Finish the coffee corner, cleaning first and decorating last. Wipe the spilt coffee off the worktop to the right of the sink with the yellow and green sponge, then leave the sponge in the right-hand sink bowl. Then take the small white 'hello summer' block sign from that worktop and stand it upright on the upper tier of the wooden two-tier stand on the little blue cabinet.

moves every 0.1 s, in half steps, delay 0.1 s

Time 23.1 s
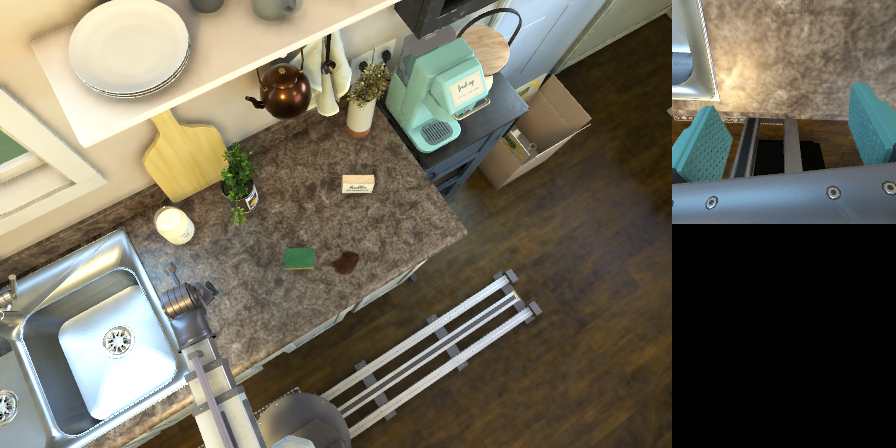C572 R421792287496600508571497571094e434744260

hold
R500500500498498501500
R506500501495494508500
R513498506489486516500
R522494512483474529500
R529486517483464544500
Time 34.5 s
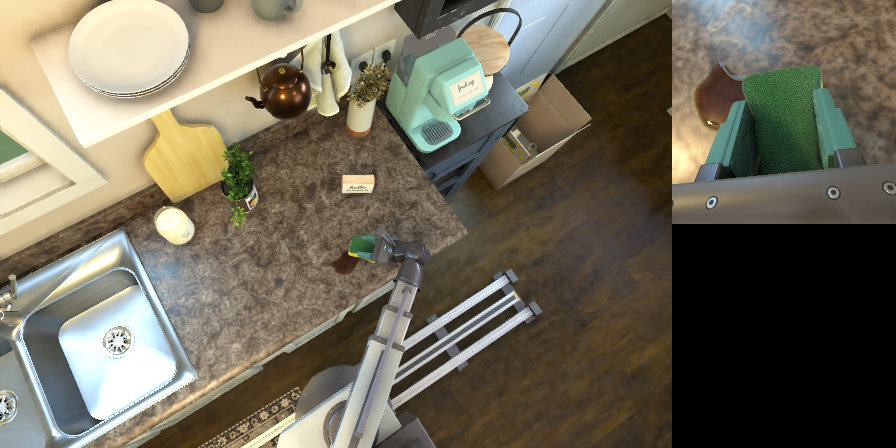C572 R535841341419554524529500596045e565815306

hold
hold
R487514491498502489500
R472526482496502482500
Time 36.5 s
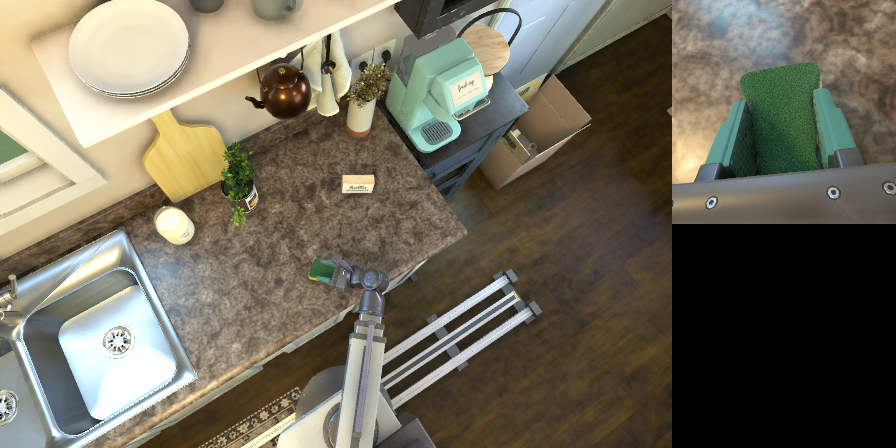C572 R501841321419554525530500595045e536815284

R411484504502488511500
R406490504501488506500
R413492505500488504500
R431494503500490504500
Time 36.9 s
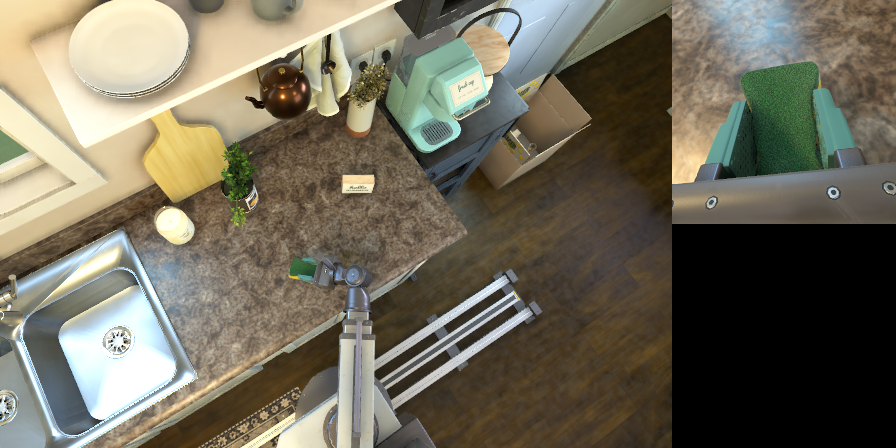C572 R484838321414547520522500597045e525815287

R462496503
hold
hold
hold
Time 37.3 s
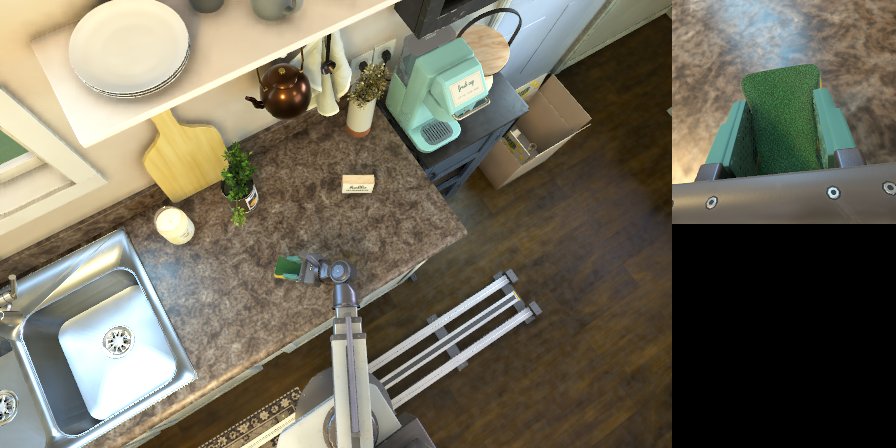C572 R475837322412545516518500598045e519815289

R462500484
R423500468500498500500
R398500453500496500500
R395498453501496502500
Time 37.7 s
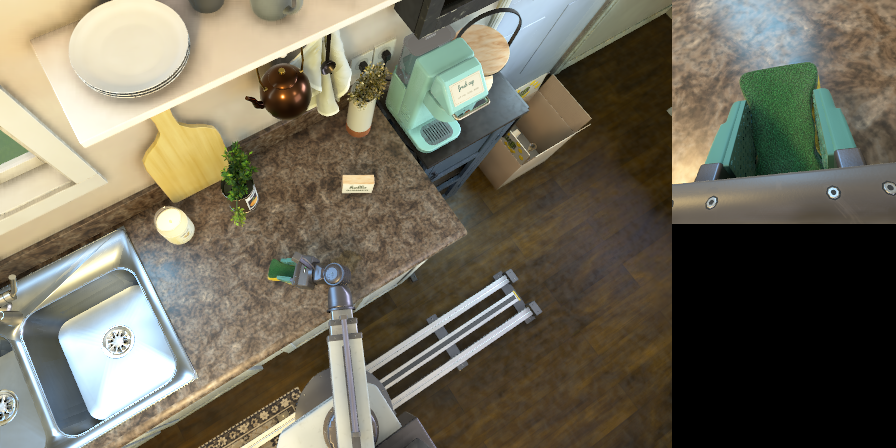C572 R467837319412545516518500598045e513815286

R389498451501494502500
R387498451501494502500
R389498451500494500500
R389498451
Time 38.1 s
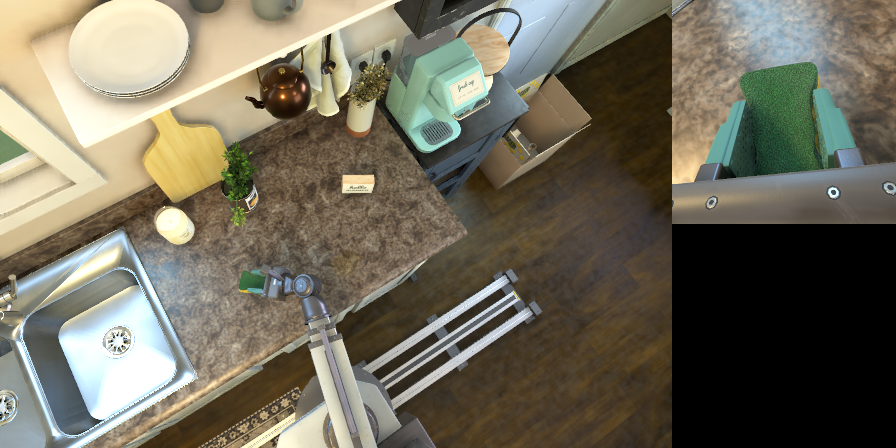C572 R445837309412545513514500599045e497815280

R388498452501496502500
R389498451501494502500
R389498451
R387498451498496501500
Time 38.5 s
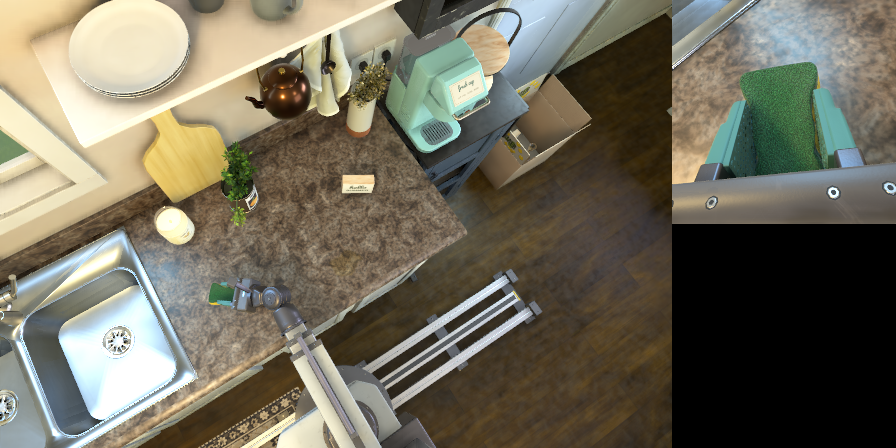C572 R423837299411545510511500599045e480815274

R388498452
R388498452
R388498452501498502500
R388498452
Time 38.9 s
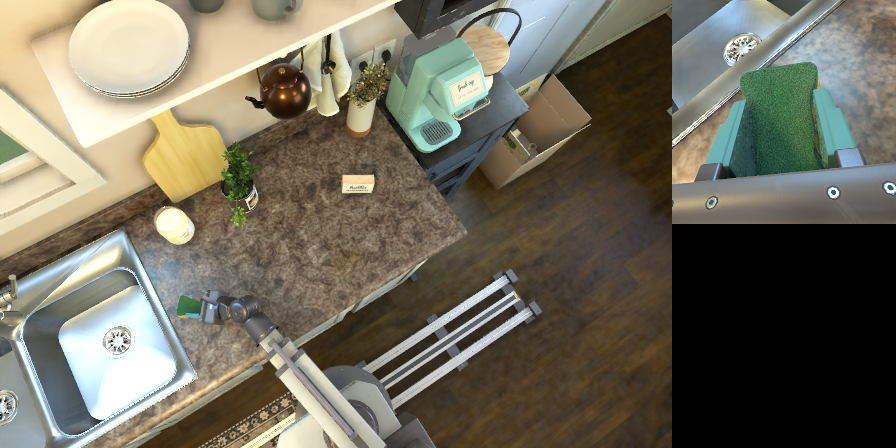C572 R400837290411545509510500600045e461815268

R388498452501500502500
R390498453500502500500
R388498452498504501500
R386498453
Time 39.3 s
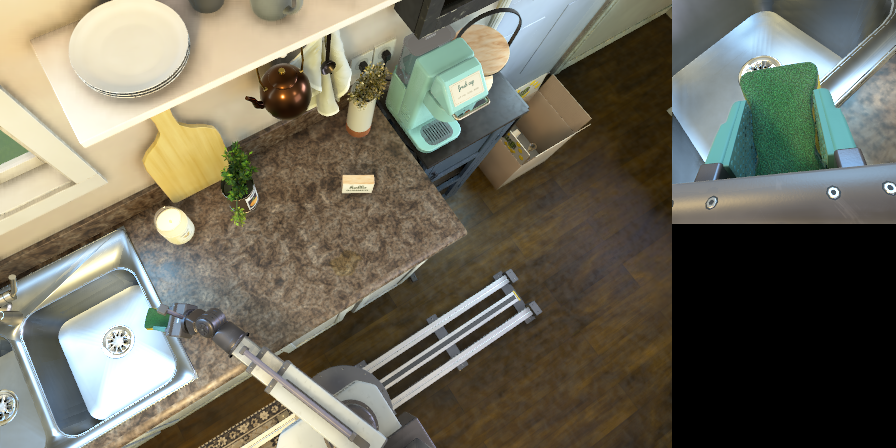C572 R378836280411544509510500600045e442815262

R389500454500504500500
R391506455500504496500
R399524459499504484500
R412542468496502472500
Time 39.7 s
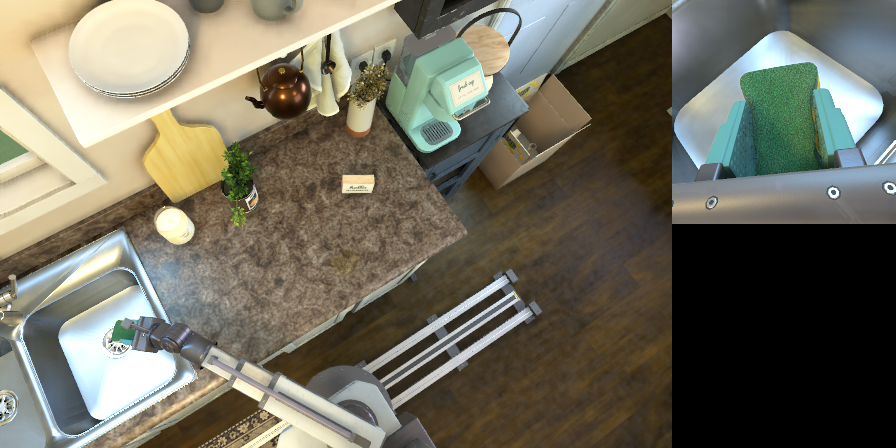C572 R355837271412545511513500599045e421815254

R437552478494500464500
R457554487494498461500
R472552494495496458500
R481550496495494458500
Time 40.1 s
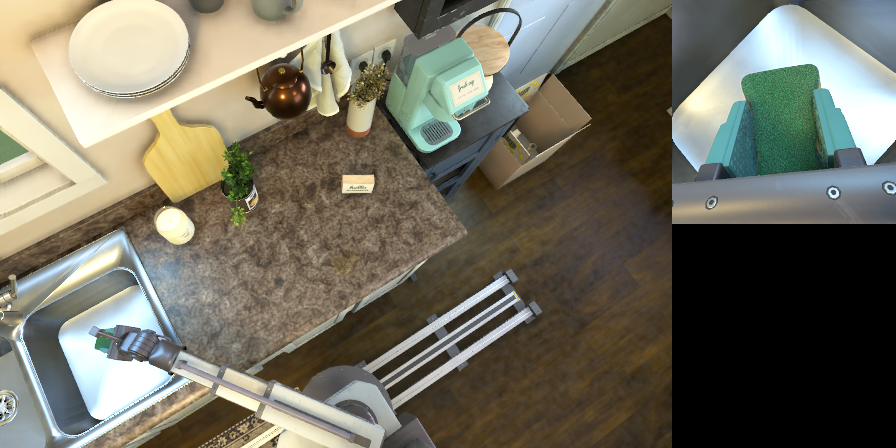C572 R341846266424564510513500599045e401815252

R485546498495494458500
R485542498495496458500
R485538498495496458500
R485532498496494460500
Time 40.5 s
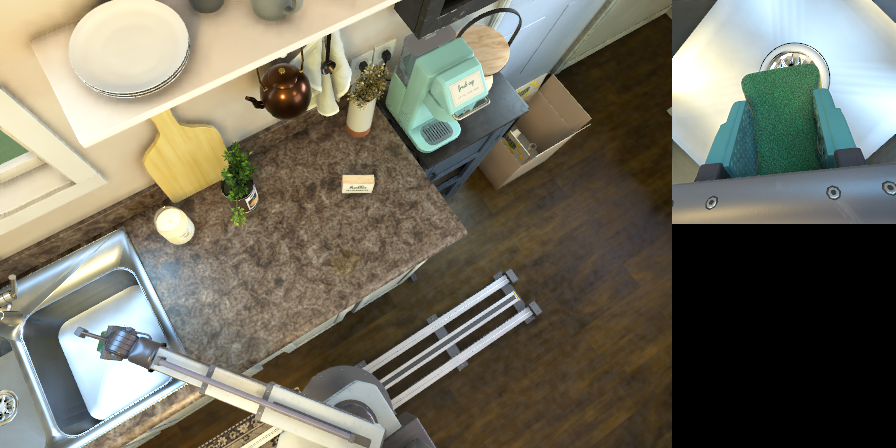C572 R337856265445584505510500600045e387815254

R487524499498494466500
R490516499499496475500
R494508499498500485500
R497504499499500494500
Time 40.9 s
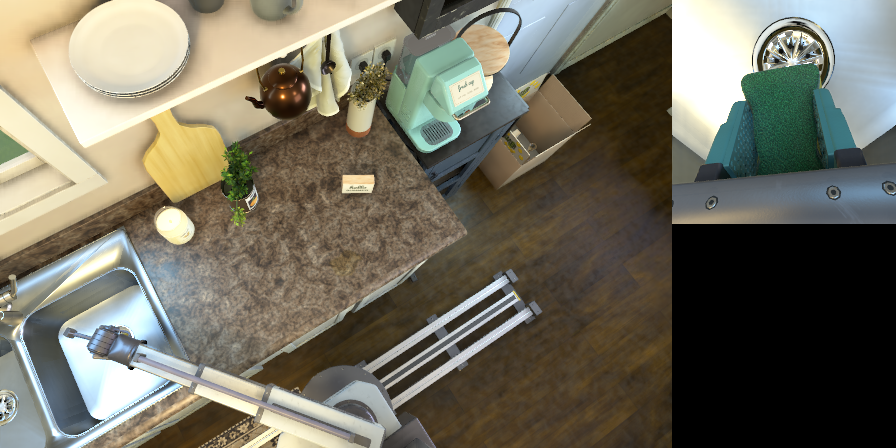C572 R335861265467594502506500600045e375815256

hold
hold
R500504500
R500516500e502516499
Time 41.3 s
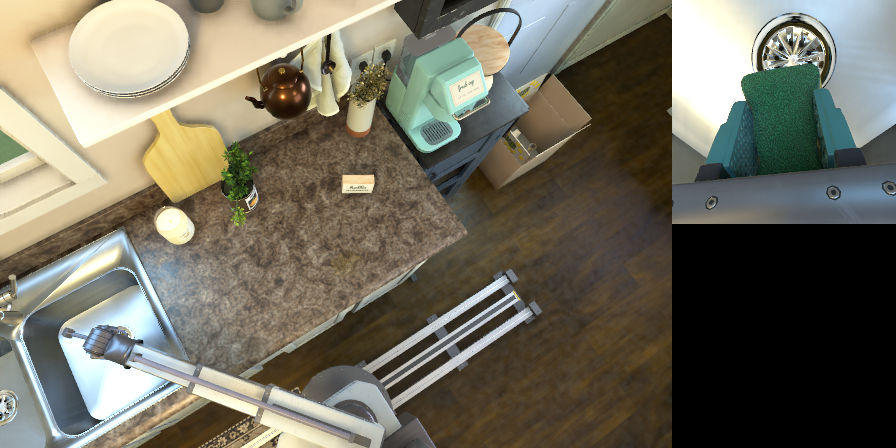C572 R334861265469595502506500600045e373815256

R500532500e502532499
R500548500e500542500
R500558500e496548500
R500560500e496548500
